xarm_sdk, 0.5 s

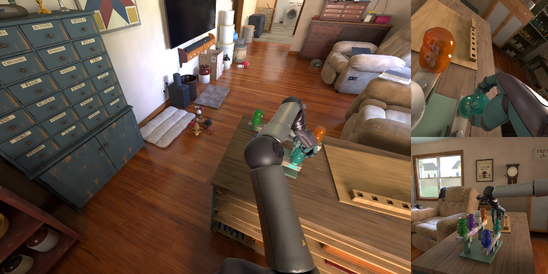R 661 -14 166, 1 -1 -100, -31 -95 1, 44, tips 14 17 124, 24 75 125, 7 77 126, -10 41 58, -22 41 52. Base. Camera 19 188 734, 66 30 -69, 41 -91 0
arm.set_servo_cartesian([661.4, -13.8, 165.6, 179.5, -0.6, -18.1])
arm.set_gripper_position(387)
arm.move_thumb(14.4, 17.1, 124.4)
arm.move_index(24.4, 74.6, 125.4)
arm.move_middle(6.8, 76.9, 125.9)
arm.move_ring(-9.6, 41.3, 57.7)
arm.move_little(-21.7, 41.0, 52.0)
base.move(0.0, 0.0, 0.0)

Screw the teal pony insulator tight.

arm.set_servo_cartesian([660.6, -13.9, 165.7, 179.9, -0.1, 31.1])
arm.set_gripper_position(434)
arm.move_thumb(14.9, 14.5, 124.4)
arm.move_index(23.4, 78.6, 125.3)
arm.move_middle(6.6, 78.4, 125.8)
arm.move_ring(-9.5, 40.0, 64.5)
arm.move_little(-20.7, 39.0, 55.2)
base.move(0.0, -0.1, 0.0)
